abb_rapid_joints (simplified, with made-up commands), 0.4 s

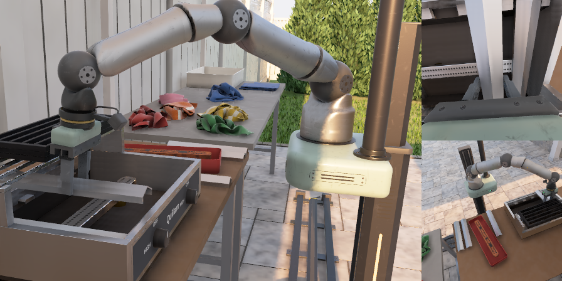R joints -44 61 7 51 -11 65 52, 540 507 126, 9 0 -100, 1 100 0, 50. Torso joints 574. Camera 111 1259 441, 20 -95 -26, -98 -21 3
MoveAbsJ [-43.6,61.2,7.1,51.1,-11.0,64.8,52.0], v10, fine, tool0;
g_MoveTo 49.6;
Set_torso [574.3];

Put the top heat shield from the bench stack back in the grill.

MoveAbsJ [-43.7,62.6,6.9,51.5,-11.1,63.0,52.2], v50, fine, tool0;
g_MoveTo 39.6;
